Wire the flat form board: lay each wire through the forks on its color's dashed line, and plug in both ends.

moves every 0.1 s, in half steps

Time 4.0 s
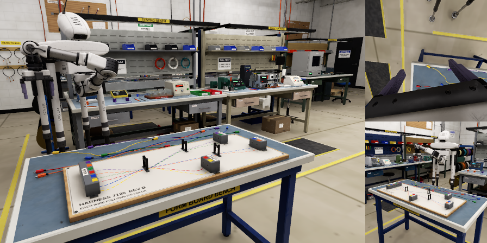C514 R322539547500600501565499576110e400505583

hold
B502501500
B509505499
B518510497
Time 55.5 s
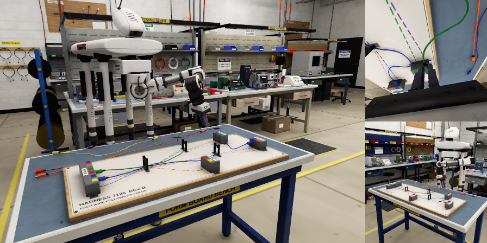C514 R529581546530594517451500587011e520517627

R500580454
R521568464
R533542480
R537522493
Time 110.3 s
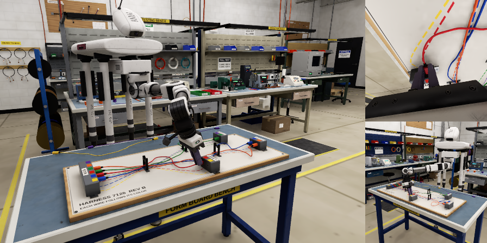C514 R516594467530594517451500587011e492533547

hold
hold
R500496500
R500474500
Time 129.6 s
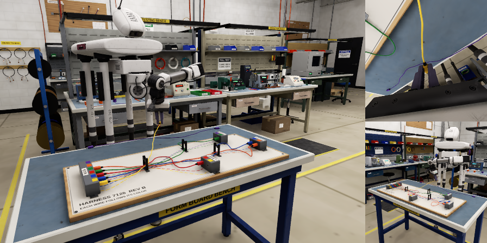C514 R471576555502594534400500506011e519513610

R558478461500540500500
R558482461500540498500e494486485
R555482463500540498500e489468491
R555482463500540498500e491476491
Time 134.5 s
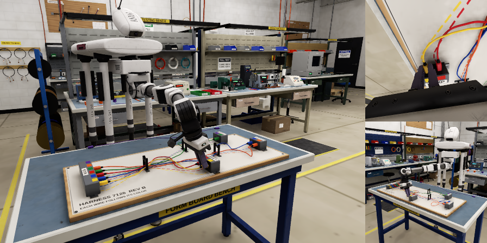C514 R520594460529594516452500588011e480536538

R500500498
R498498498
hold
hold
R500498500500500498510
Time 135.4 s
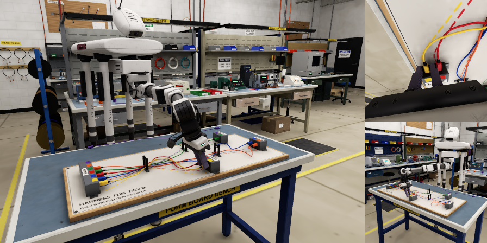C514 R520594460530594517451500587021e479536538

hold
R500486500
R500458500
R494428503500500502500
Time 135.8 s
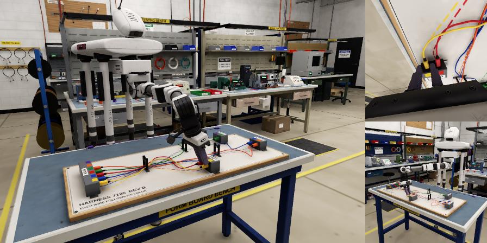C514 R520588460530594517451500587021e479534538

R482410512
R465420522497498504500
R443450535495498507500
R426476545495496509500
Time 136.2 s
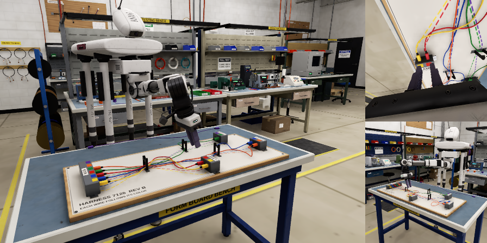C514 R511574465527595514450501587021e488524545

R412492553495496509500e566490563
R402500558494496511500e557502556
R399502559492496511500e547490555
R397504561492496513500e534476545
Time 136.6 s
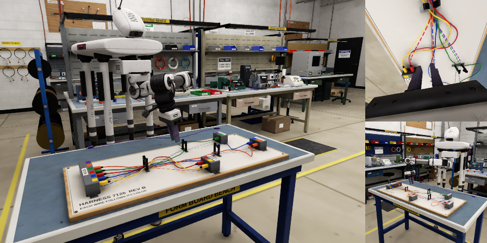C514 R491573477521597510448502585021e500522557

R397504561494496513500
R397504561494496513500
R397506561494494513500
R395504561494494513500
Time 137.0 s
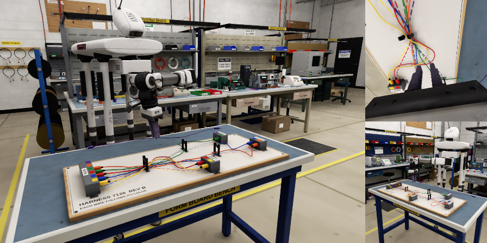C514 R470574490512599505445502584021e505519565

R395504559494496513500
R397502559494496513500
R395504559494496513500
R395502559492496513500
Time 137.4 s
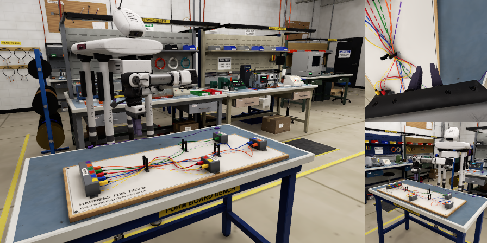C514 R448575502504600500443502582021e507519567

R395502559492496513500
R397502559494496513500
R397502559494496513500
R397502559494496511500
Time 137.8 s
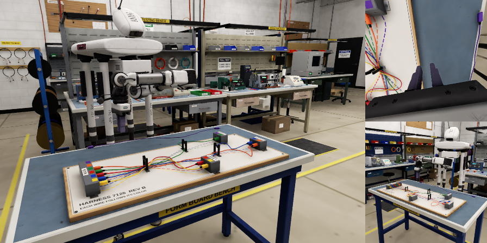C514 R427575514496600495440502580021e506519566

R397502561494496511500
R397500559492496511500
R399500559492496513500e469500462
R399500559494498513500
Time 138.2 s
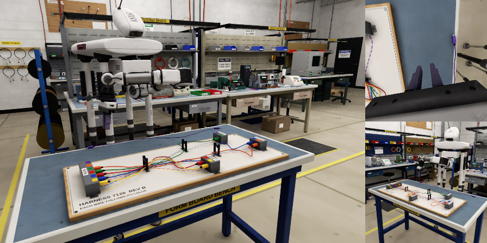C514 R408575525490599490438502578021e500518558

R399502559494498511500
R402506558492496511500
R408528555494496511500
R421552546497498510500
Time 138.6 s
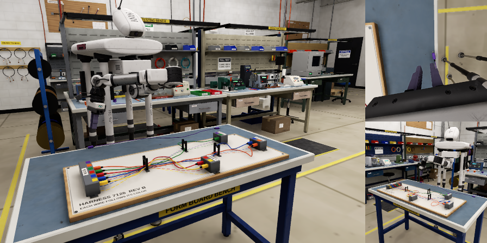C514 R386579538482597484436501577021e488515547

R450578530497498506500
R478590513
R496580503500500502500
R500558500
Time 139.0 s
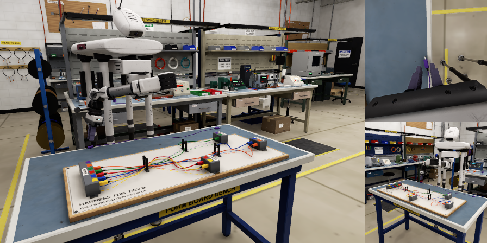C514 R381596541481597483435500576021e480521540

R502530500
R502510500
hold
hold
hold
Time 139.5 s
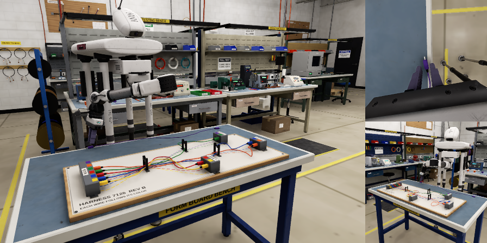C514 R381598541480597483435500576021e480524540

R500514498
R500526498
R500530500500502500500
R498524500
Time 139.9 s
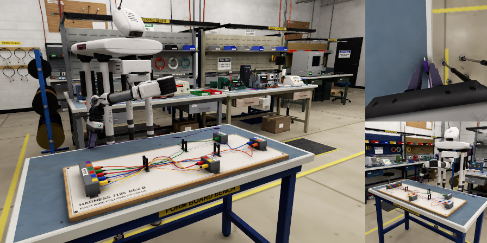C514 R381603540480597483436500577021e480526539

R500514500
hold
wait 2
R500500500500500500479
hold
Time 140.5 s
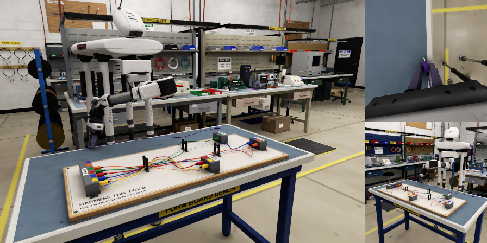C514 R381604540480597483436500577021e480527539

hold
hold
hold
hold
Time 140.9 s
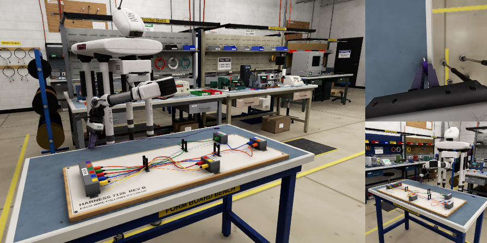C514 R381604540480597483436500577011e480527539

R500486500
R500458500
R500428498
R504406497
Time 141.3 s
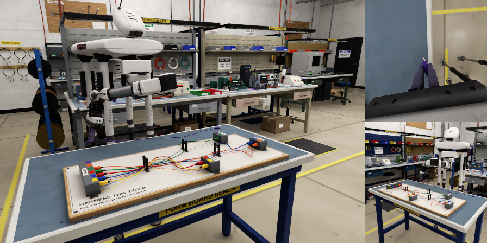C514 R381593540480597483436500577011e481522540

R520406484e532466530
R545422464500502500500
R568448444500504500500
R582476432500506500500
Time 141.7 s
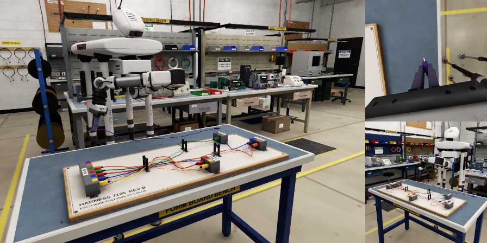C514 R392579532480596484438500578011e491518550

R586494427500506500500
R589502425500506498500
R588502427
R588502429498504500500
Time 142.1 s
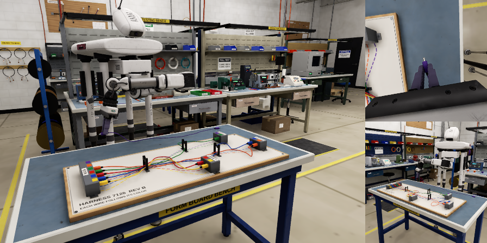C514 R408579519479597485440500580011e504523561

R588500427498506500500
R590500427500506498500
R588500427500506498500
R588500427e516526518
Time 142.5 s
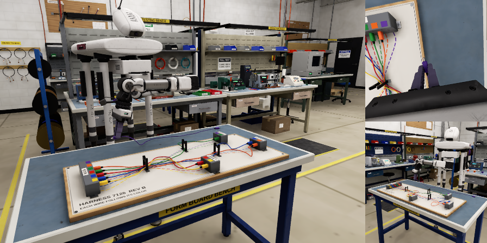C514 R429579502478597486444500583011e509527569

R588500427498504500500e511524511
R588500427498506500500
R588502429500506498500
R588502429500506498500
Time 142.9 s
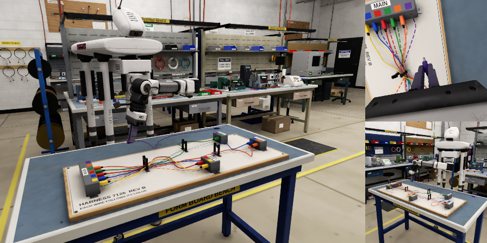C514 R448579487478597487448499585011e510531570

R586500427
R585500424498504500500
R553506422498506500500
R502516424
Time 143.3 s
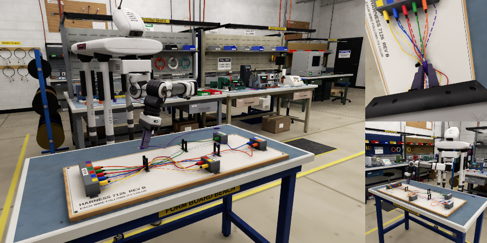C514 R462580473477596488450499587011e507532564

R466530437
R465546461
R478556485
R486560496
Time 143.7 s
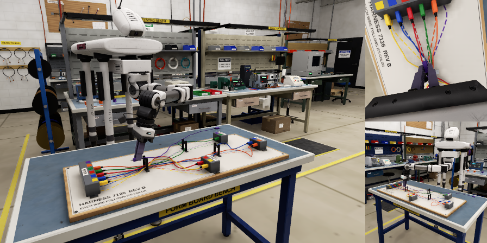C514 R457588464477597487451500587011e501536556

R469548508
R435522520
R408502528
R395492533
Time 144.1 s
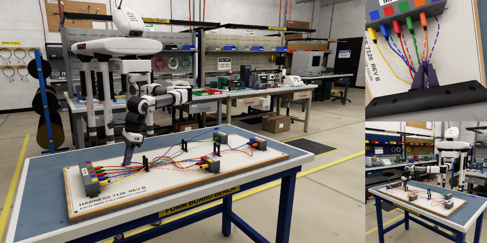C514 R445594467478597487451500587011e500539555

R398494527
R408496512
R424500496
R441502486
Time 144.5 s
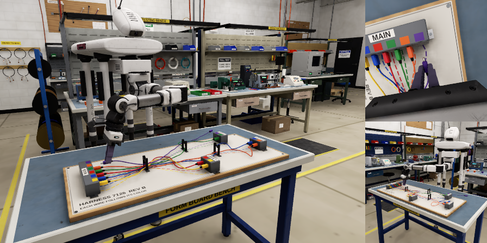C514 R424594470478597487451500587011e494537549

R464504485
hold
R498500498
hold
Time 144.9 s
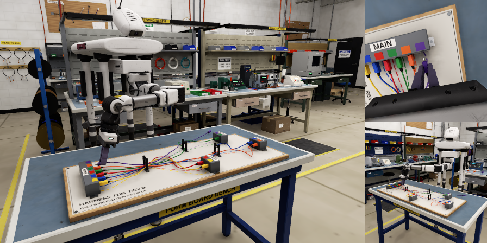C514 R421594468478597487451500587011e491537546

hold
hold
R491500495
R481502489
R479502489
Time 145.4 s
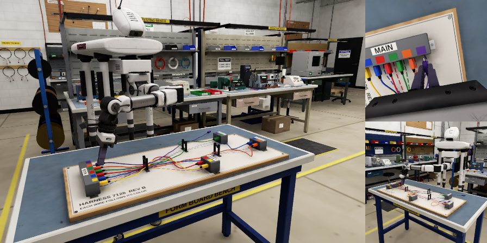C514 R419594467478597487451500587011e489537544

R485502490
R487500492
R485500492
R483498490
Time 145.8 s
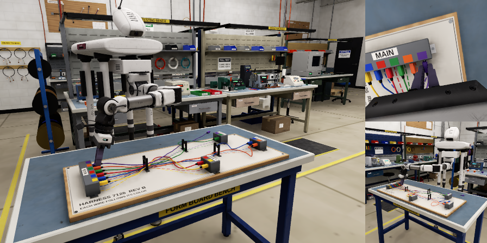C514 R417595466478597488451500587011e487537543

R483498490
hold
R489500492
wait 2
R496500497
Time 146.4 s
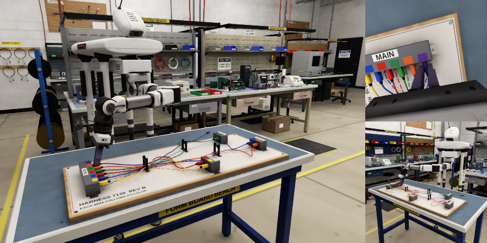C514 R416595465479597488451500587011e485537542

R502500500
R504500501
hold
hold
hold
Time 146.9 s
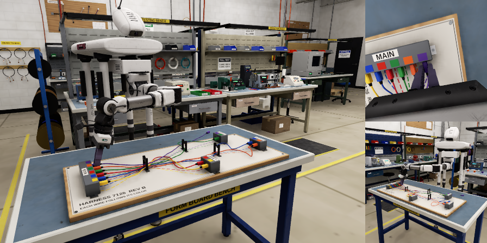C514 R416595465477597487451500587011e487537542

R502498500500500500510
hold
hold
hold
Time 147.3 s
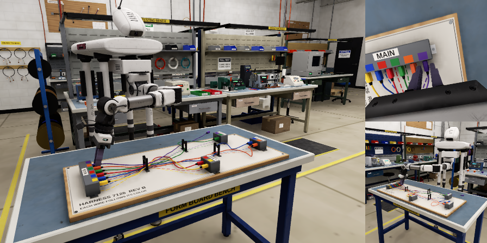C514 R417594465477597487451500587021e487537543

R498496500
R498474500
R502446502
R509420509
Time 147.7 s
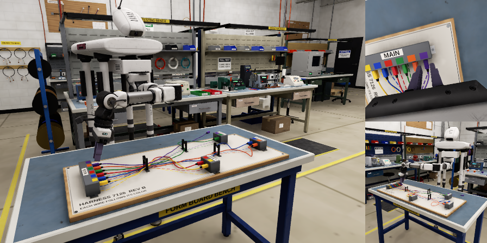C514 R417587466477597487451500587021e487534543

R518410518502498498500e512460514
R539428541505496495500
R560458566507494493500
R574484580507492493500
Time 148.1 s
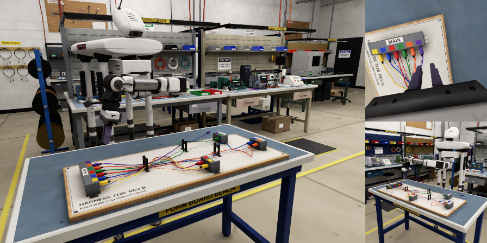C514 R426574476481598489448499586021e493527549

R578498585507492493500
R578504585509492491500
R578504585509492491500
R580502585509492491500
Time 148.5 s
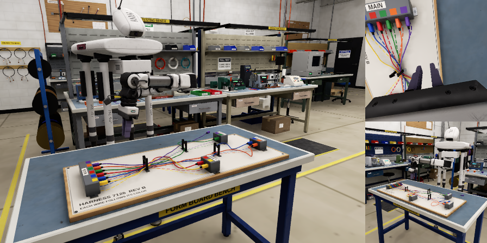C514 R442574494488599493443498582021e506524564

R580502585509492491500
R578502585509492491500
R578504585509492491500
R580504585509492491500
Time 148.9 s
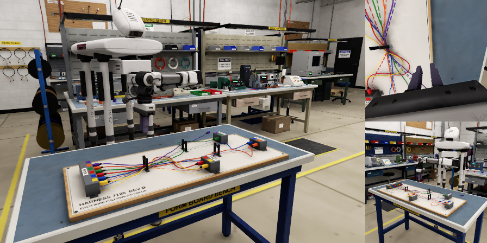C514 R458574512494600499438497579021e515522582

R580502585509492491500e530500591
R578502585509490491500e524498592
R578502585509490491500e520496595
R578500585509492491500
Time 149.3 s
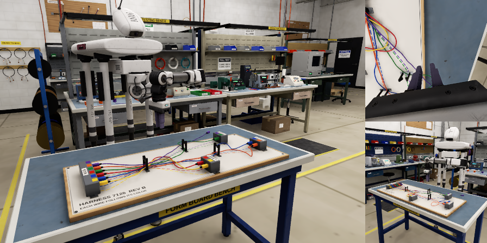C514 R475574530500600504433497574021e520521602

R578500585509492491500
R576502585509492491500
R578502585509492491500
R578502585507492491500
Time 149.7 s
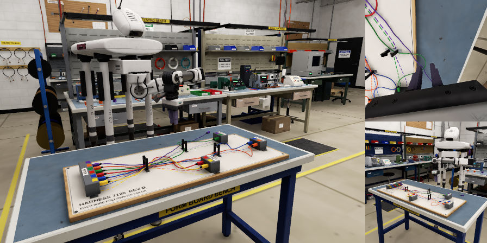C514 R489575545505599510429497570021e521520623

R578500585507492491500e479478598
R578500583509492491500e470458593
R576500585509492491500e466466586
R576500585509492491500
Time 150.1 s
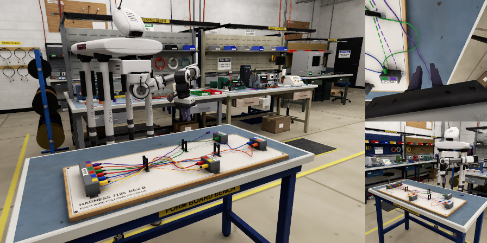C514 R505575563510598516425497566021e515514643

R578500585507490491500
R578500583507490491500
R578500585509492491500
R578502585509492491500
